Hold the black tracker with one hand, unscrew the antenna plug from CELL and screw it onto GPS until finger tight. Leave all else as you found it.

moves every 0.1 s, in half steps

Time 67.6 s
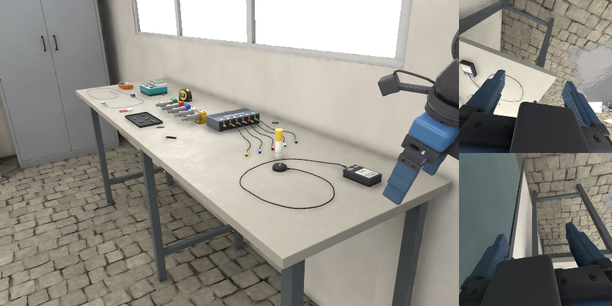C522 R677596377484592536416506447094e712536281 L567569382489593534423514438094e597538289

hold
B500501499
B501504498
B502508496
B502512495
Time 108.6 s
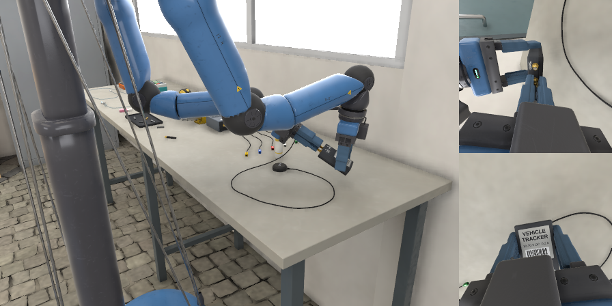C522 R572606484491599505457501410055e504556449 L559595494578550463459586529007e433562526

L497500501414444541500
L497498501413444540500
L497500501414444541500
L497500501414446541500
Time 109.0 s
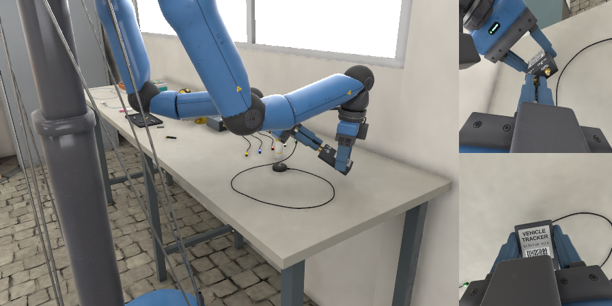C522 R572606484491600505457501410055e504556449 L559595494578550463438563453007e433562526

L497498501414446541500
L497500501414444541500
L498500499414444541500
L497500501414444541500
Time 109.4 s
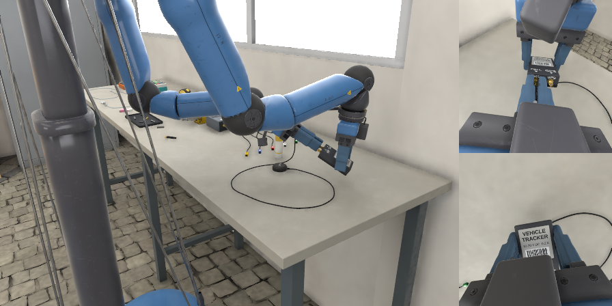C522 R572606484492600505457501410055e504556449 L559595494578550463459498409007e433562526

R498496499 L497498501414446541500
L497500501413446540500
L497500501413444540500
L497500501414444541500
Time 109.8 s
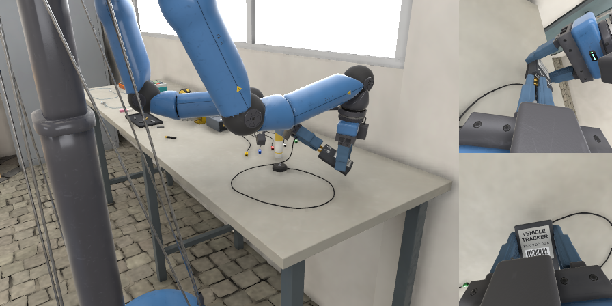C522 R572606484492600505457501410055e504556449 L559595494579550463507434425007e433562526

L496498499414446541500
L496498499414446541500
L496498499414444541500
L496498499414444541500
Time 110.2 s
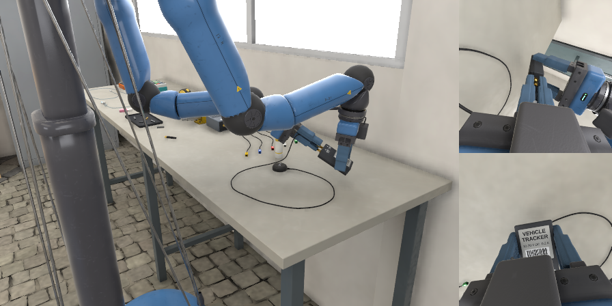C522 R572606484491599505458501409055e504556449 L559595494578550463551414491007e433562526

L494498501419448537500
L494498501450468524500
L494498501483490508500
hold
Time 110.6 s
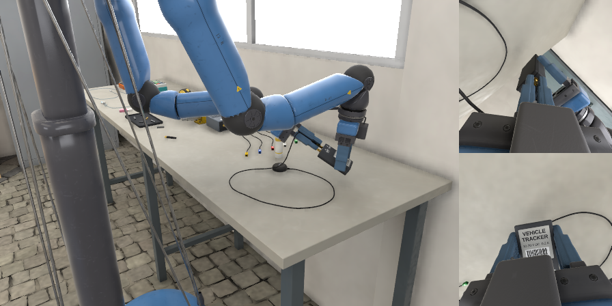C522 R572606484491599505458501409055e504556449 L558595494578550463561425527007e433562526

hold
L498498499500500500500
hold
hold
hold
L498498499500500500500
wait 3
L497498501500500500510
L497498501500500500507
hold
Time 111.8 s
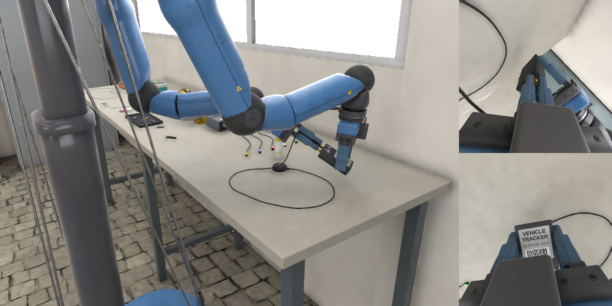C522 R572606484491599505457501410055e504556449 L559595494578550463561426528007e433562526

hold
L498498499501500498500
L497500498525516488500
L496500499560538473500
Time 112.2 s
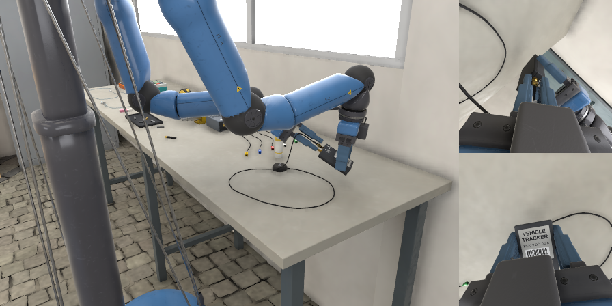C522 R572606484491599505458501409055e504556449 L559595494578550463559422519014e433562526

L497498501581552463500
L498498499586556459500
L499500497586556459500
L501500498586554459500
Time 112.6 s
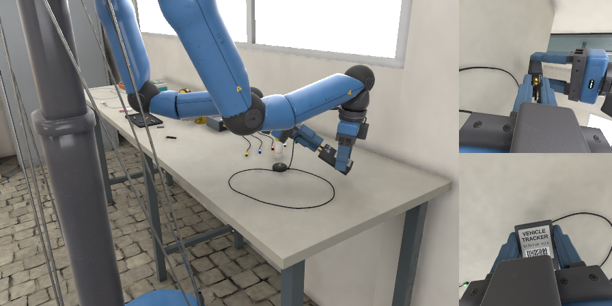C522 R572606484491599505458501409055e504556449 L558595494578550463527419447014e433562526

L500498500586554459500
L498498499587556460500
L498500499587556460500
L498498499586556459500
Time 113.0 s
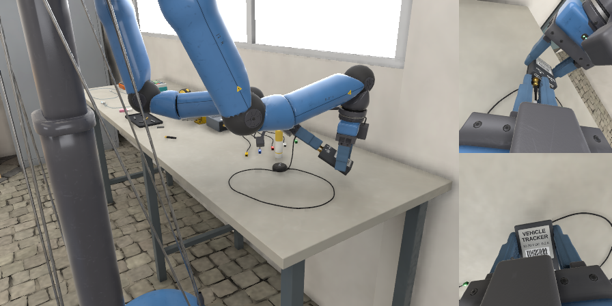C522 R572606484491599505458501409055e504556449 L559595494578550463476469408014e433562526

L498498499586556459500
L498498499586554459500
L498500499586554459500
L496500499586556459500
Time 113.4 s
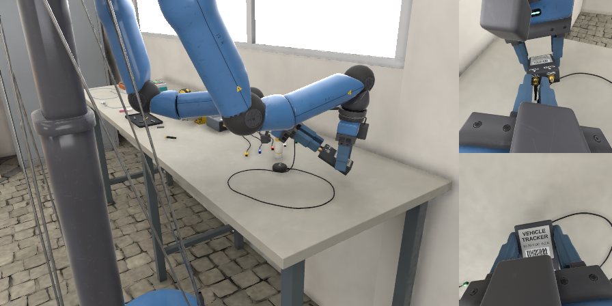C522 R572606484491599505457501409055e504556449 L559595494578550463441539429014e433562526

L497498501587556460500
L498498499586554459500
L498498499586556459500
L498500499589556459500
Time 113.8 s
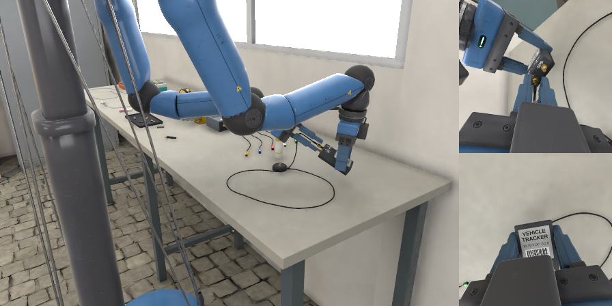C522 R572606484491599505457501409055e504556449 L559595494578550463442581487014e433562526

L498498499587554458500
L498500499586554459500
L498500499564540471500
L498498499528518488500
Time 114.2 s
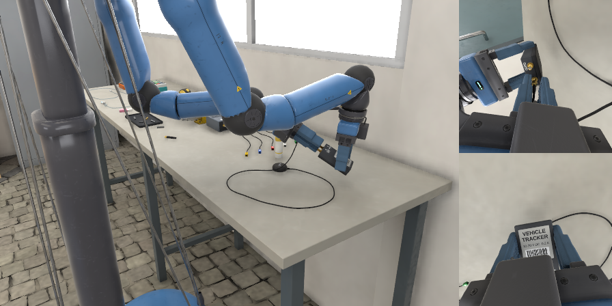C522 R572606484491599505457501409055e504556449 L559595494578550463480576562014e433562526

hold
L498498499500502500486
hold
hold
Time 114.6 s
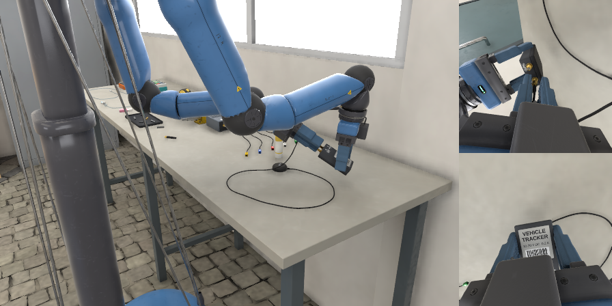C522 R572606484491599505457501409055e504556449 L559595494578550462483575564014e433562526

hold
hold
L497500501
hold
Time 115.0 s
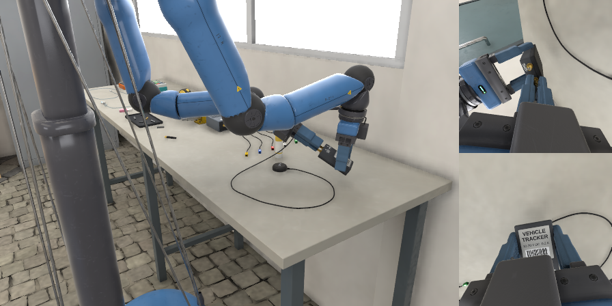C522 R572606484491599505457501410055e504556449 L559595494578550462483575564007e433562526

hold
L497500501464476517500
L497500501429452534500
L497500501415444539500
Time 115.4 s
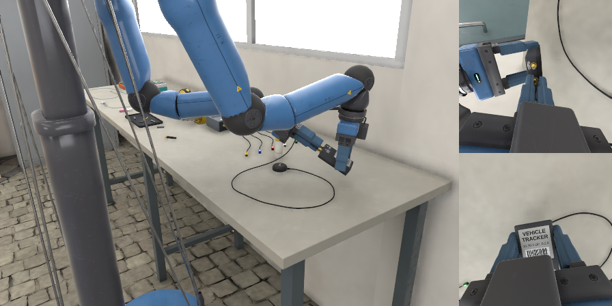C522 R572606484491599505457501410055e504556449 L559595494578550462469583546007e433562526

L498498499414444541500
L498498499414446541500
L498498499414446541500
L497500501414444541500
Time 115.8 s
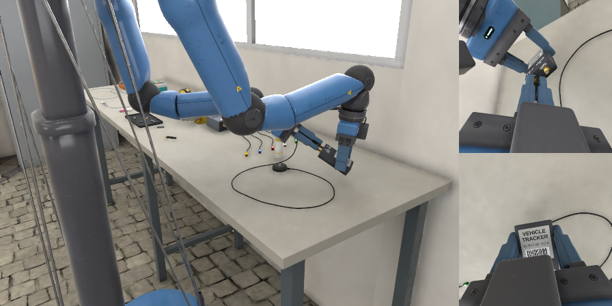C522 R572606484491599505457501410055e504556449 L559595494578550463438569462007e433562526

L497500501414444541500
L497498501414444541500
L497498501414446541500
L498498499414446541500
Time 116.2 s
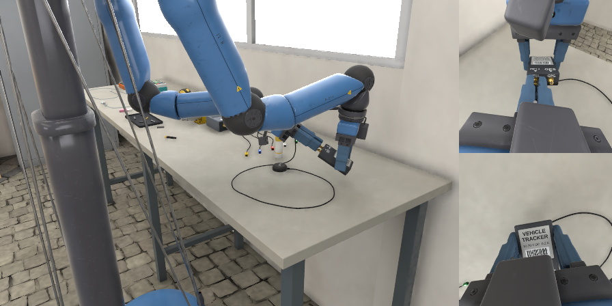C522 R572606484491599505457501410055e504556449 L559595494578550463454507412007e433562526

L498500499414444541500
L497500501414444541500
L497500501413446540500
L497498501413444540500
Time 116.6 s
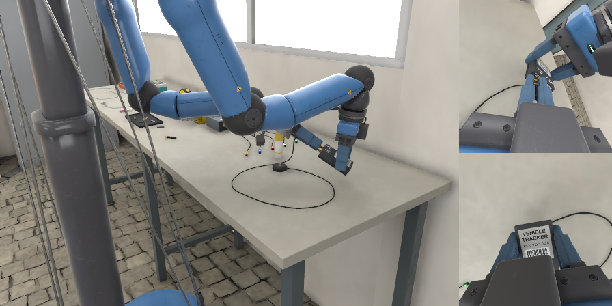C522 R572606484491599505457501410055e504556449 L559595494578550463500440420007e433562526

L497498501414444541500
L497498501414446541500
L497498501414446541500
L494498501414444541500
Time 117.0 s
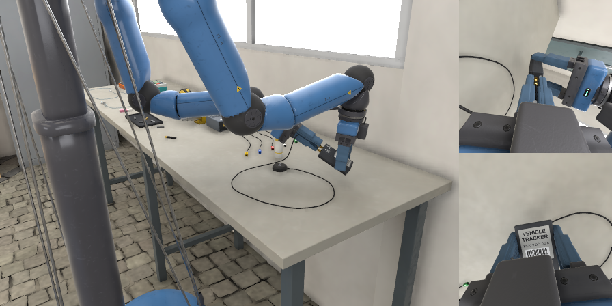C522 R572606484491599505457501410055e504556449 L559595494578550463547414481007e433562526

L494498501419448537500
L494498501451468522500
L496498502483488508500
hold
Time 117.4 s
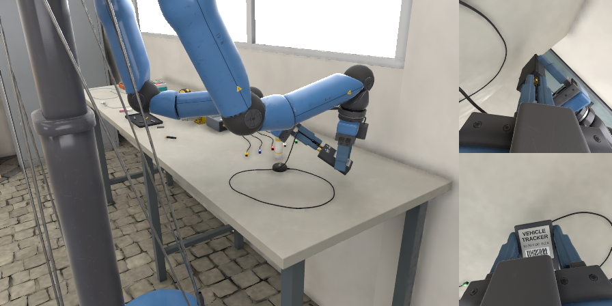C522 R572606484491599505457501410055e504556449 L558594494578550463561425526007e433562526

hold
L498498499500500500500
hold
hold
hold
L498498499500500500500
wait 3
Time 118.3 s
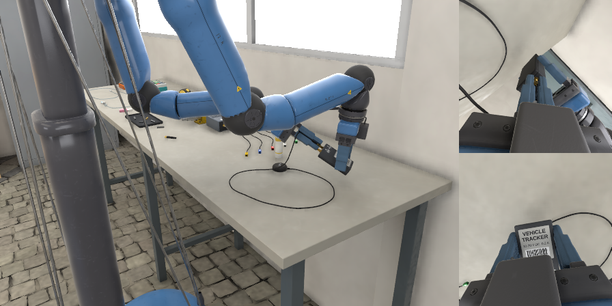C522 R572606484491599505457501410055e504556449 L559594494578550463561426527007e433562526

L497498501500500500510
L497498501500500500507
hold
hold
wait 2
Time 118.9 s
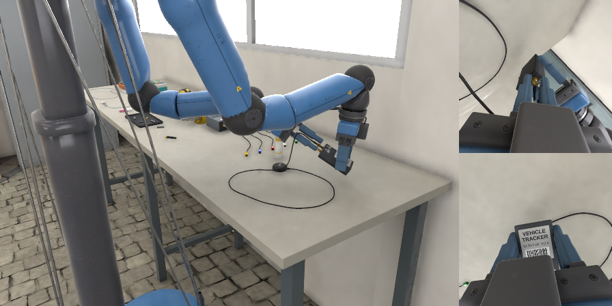C522 R572606484491599505458501409055e504556449 L559594494578550463561426527014e433562526

L498500499501500498500
L498500499525516488500
L496500499560538473500
L497498501581552463500
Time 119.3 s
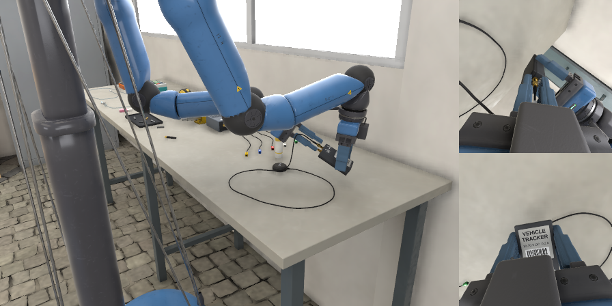C522 R572606484491599505458501409055e504556449 L558595494578550463555416502014e433562526

L498500499586554459500
L498498499586556459500
L498500499586556459500
L501498498586554459500
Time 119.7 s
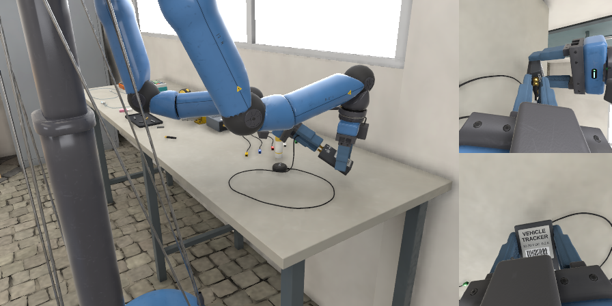C522 R572606484491599505458501409055e504556449 L558595494578550463514427433014e433562526

L498500499587554460500
L498498499587556460500
L498498499586556459500
L498498499586556459500
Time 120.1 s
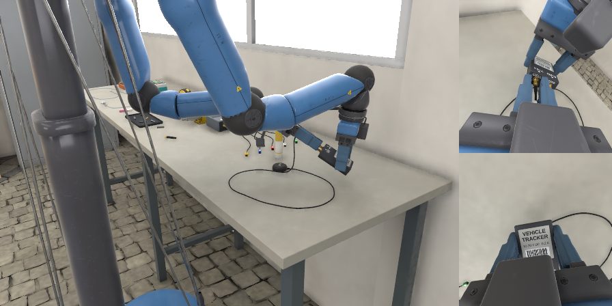C522 R572606484491599505458501409055e504556449 L559595494578550463470478407014e433562526

L497500501586554459500
L498500499586554459500
L498500499587556460500
L498498499587556460500
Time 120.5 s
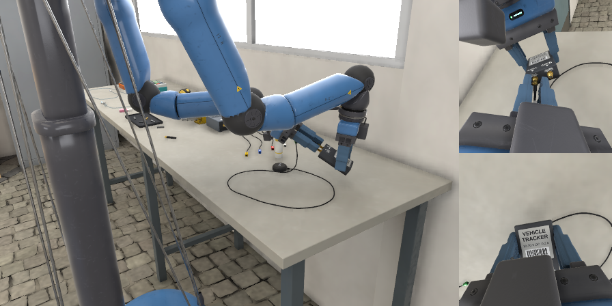C522 R572606484491599505457501409055e504556449 L559595494578550463439547436014e433562526

L498498499586556459500
L497498498586556459500
L498498499586554459500
L498500499586554459500
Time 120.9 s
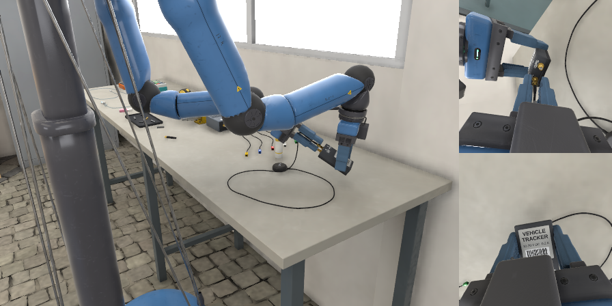C522 R572606484491599505457501409055e504556449 L559595494578550463452586517014e433562526

L497500501586556459500
L497498501565542469500
L498498499529518486500
hold
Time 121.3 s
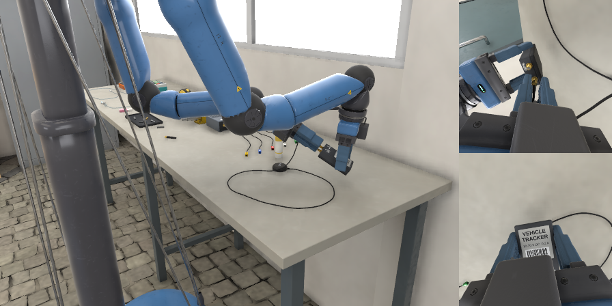C522 R572606484491599505457501409055e504556449 L559595494578550463482575564014e433562526

L498498499500500500486
hold
hold
hold
L498500499
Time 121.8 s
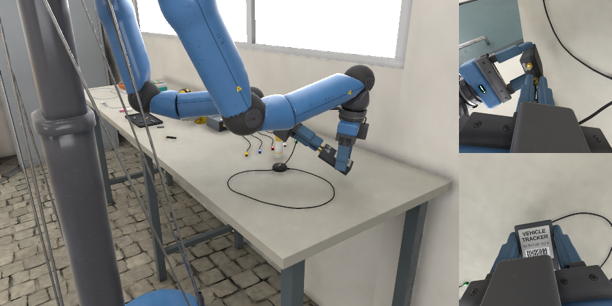C522 R572606484491599505457501410055e504556449 L559595494578550463482575564008e433562526

hold
hold
hold
L498500499464476517500
L498500499426452534500
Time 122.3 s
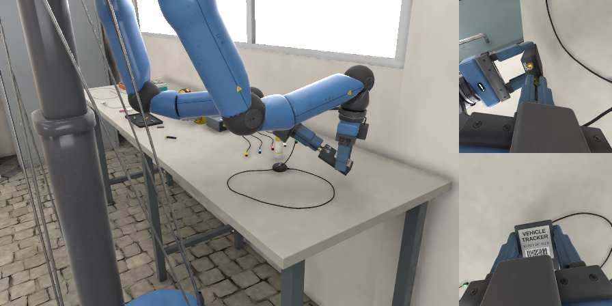C522 R572606484491600505457501410055e504556449 L559595494578550463480577561007e433562526

L497500501415446539500
L497500501414446541500
L498498499414444541500
L498498499414444541500
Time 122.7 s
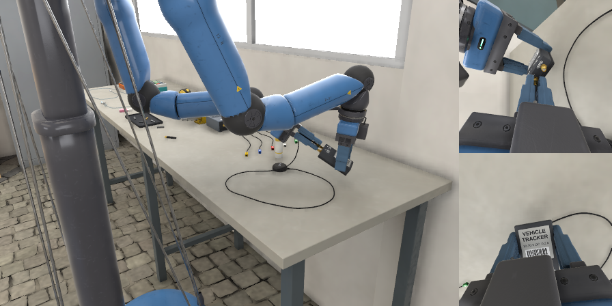C522 R572606484491600505457501410055e504556449 L559595494578550463441578480007e433562526

L498498499414446541500
L498500499414446541500
L498500499414444541500
L498500499414444541500
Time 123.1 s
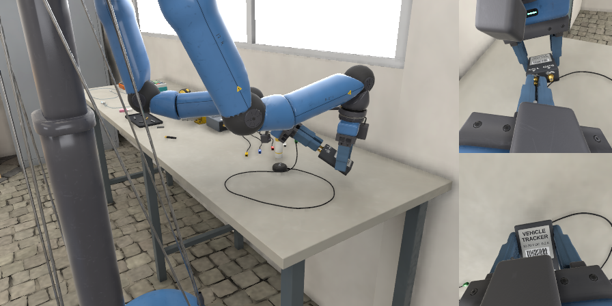C522 R572606484491599505457501410055e504556449 L559595494578550463446525419007e433562526

L497498501413446540500
L497498501413446540500
L498500499414444541500
L498500499414444541500
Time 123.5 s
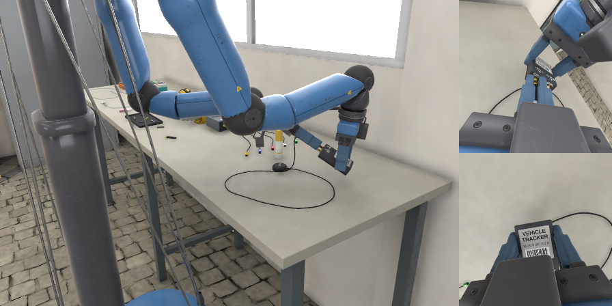C522 R572606484491600505457501410055e504556449 L558595494578550463487455412007e433562526

L498498499414446541500
L497498501414446541500
L497498501414444541500
L498500499419448537500
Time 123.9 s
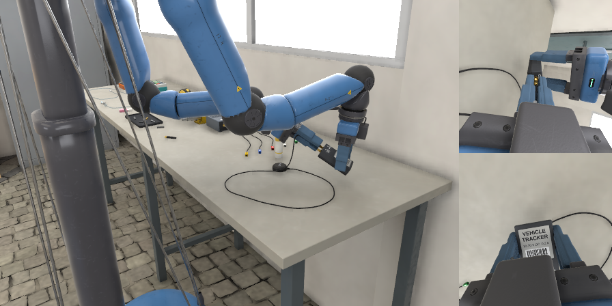C522 R572606484491599505457501410055e504556449 L558595494578550463531417454007e433562526

L498500499451468522500
L497500501483488508500
hold
hold
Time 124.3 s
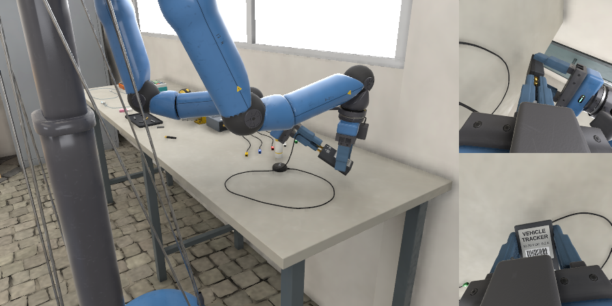C522 R572606484491600505457501410055e504556449 L558595494578550463549414488007e433562526

L497498501467480516500
L497498501433458532500
L496498502422450536500
L494498501428452535500
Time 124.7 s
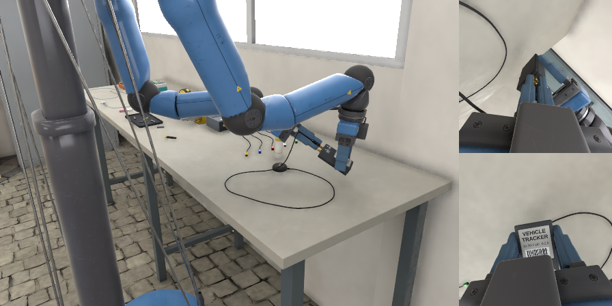C522 R572606484491600505457501410055e504556449 L558594494578550463562429534007e433562526

L496498499454470522500
hold
hold
hold
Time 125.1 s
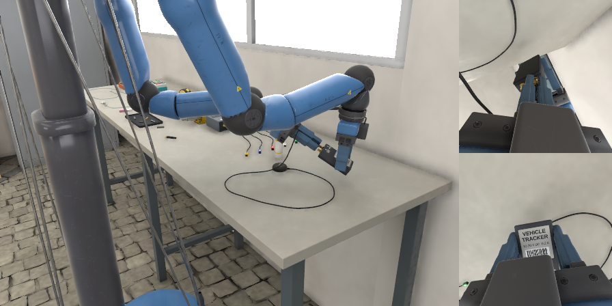C522 R572606484491599505458501409055e504556449 L558594494578550463562444555007e432562526

hold
hold
L498496499
hold
hold
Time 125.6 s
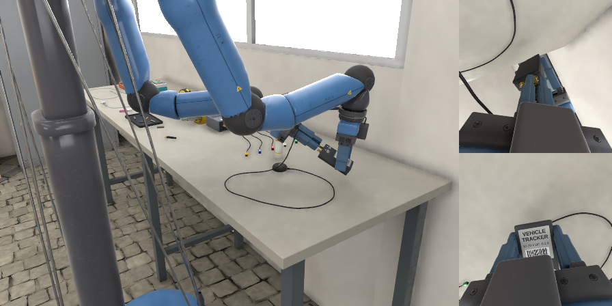C522 R572606484491599505458501409054e504556449 L558594494578550463562444555007e432562526

hold
L494496498
L488492497
L485494490
L486496481
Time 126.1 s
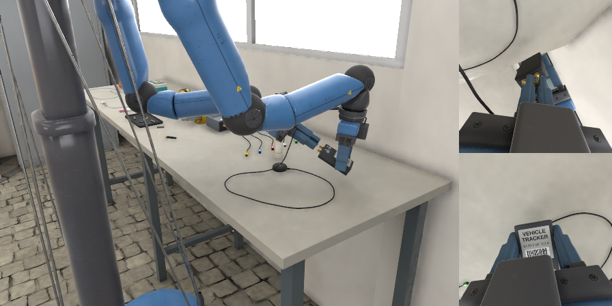C522 R572606484491599505458501409054e504556449 L556593493578550463562444555007e431563526

L487498477
L489500478
L495502482
L501502488
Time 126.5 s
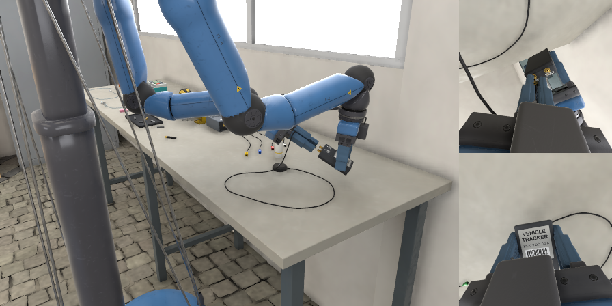C522 R572606484491599505458501409054e504556449 L554594489578550463562444555007e430563526

L503502492
L503502495
L503502495
L502502497
